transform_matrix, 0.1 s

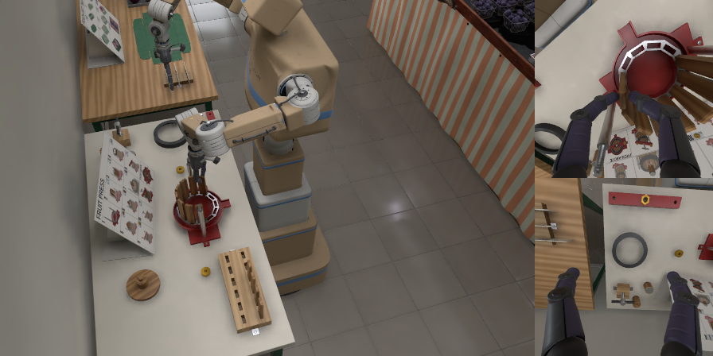R 380 -351 314, 0 0 -100, 0 100 0, 126, tips 0 -74 146, 0 74 147. L 352 100 157, -1 0 -100, 51 86 0, 13, tips 0 15 146, 0 -15 147. Base. Camera 456 1266 1537, -20 -61 -77, -96 29 1
right matrix: -1.000 0.000 -0.002 0.380 0.000 1.000 0.000 -0.351 0.002 0.000 -1.000 0.314; gripper: 0.126; thumb: 0.000 -0.074 0.146; index: 0.000 0.074 0.147
left matrix: -0.860 0.509 -0.008 0.352 0.509 0.860 0.000 0.100 0.007 -0.004 -1.000 0.157; gripper: 0.013; thumb: 0.000 0.015 0.146; index: 0.000 -0.015 0.147
base: 0.000 0.000 0.000

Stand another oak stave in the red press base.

right matrix: -1.000 0.000 -0.002 0.380 0.000 1.000 -0.002 -0.351 0.002 -0.002 -1.000 0.314
left matrix: -0.853 0.521 -0.008 0.351 0.521 0.853 0.000 0.107 0.007 -0.004 -1.000 0.179; gripper: 0.026; thumb: 0.000 0.021 0.146; index: 0.000 -0.021 0.146
